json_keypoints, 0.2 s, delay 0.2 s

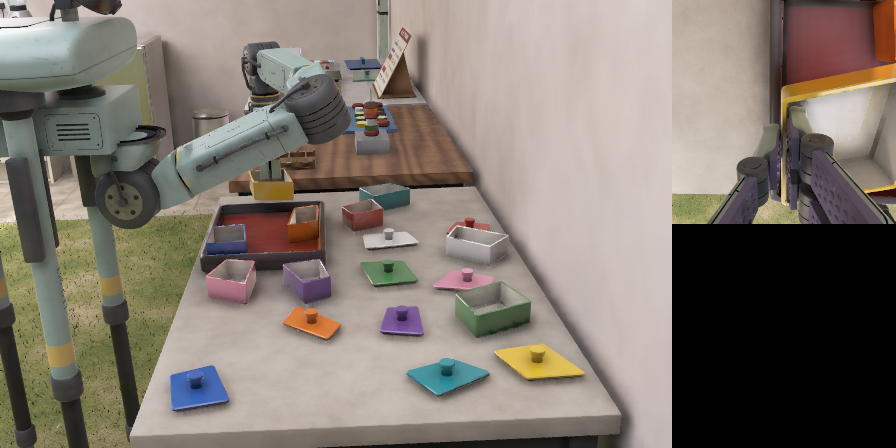R 429 334 935, 0 0 -100, 7 -100 0, 3. Base. Camera 635 -1287 1409, -4 94 -35, 100 3 -4
{"arm": {"points": [428.8, 334.4, 1055.0, 428.5, 345.6, 935.0, 430.1, 322.3, 935.1]}, "base": [0.0, 0.0, 0.000]}

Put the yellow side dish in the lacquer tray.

{"arm": {"points": [426.4, 334.6, 1048.4, 425.8, 344.1, 928.3, 426.8, 324.1, 928.4]}}
